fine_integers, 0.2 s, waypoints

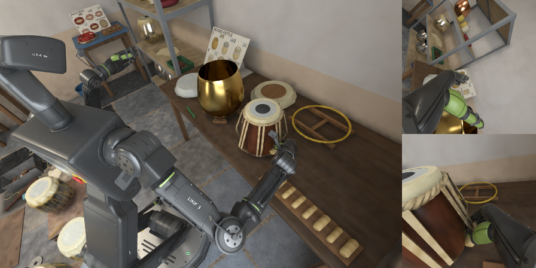R 437 -530 115, 45 52 -72, 74 -67 -2, 0, tips 16 47 121, 18 59 123, 7 45 63, -10 42 56, -22 42 51. L 493 159 490, 65 -75 11, -76 -63 17, 96, tips 15 12 123, 21 -106 124, 4 -106 125, -13 -107 122, -28 -104 102. Base. Camera -113 -544 821, 54 40 -74, 41 -89 -17
43683,-52980,11465,-24276,-10755,-9609,0,1604,4750,12098,1813,5863,12278,664,4500,6286,-1025,4219,5602,-2182,4191,5092,49270,15861,48989,16105,-5751,16607,9600,1502,1197,12309,2112,-10565,12424,398,-10619,12530,-1257,-10690,12154,-2816,-10437,10222,0,0,0

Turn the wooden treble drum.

41934,-51587,11465,-24914,-9520,-10166,32,2030,7377,10557,2073,3179,10975,666,4502,6276,-1015,4367,5528,-2110,4105,5187,49131,15923,49038,16075,-5749,16627,9600,1502,1195,12310,2112,-10563,12425,399,-10616,12531,-1257,-10692,12153,-2816,-10435,10223,19,32,10
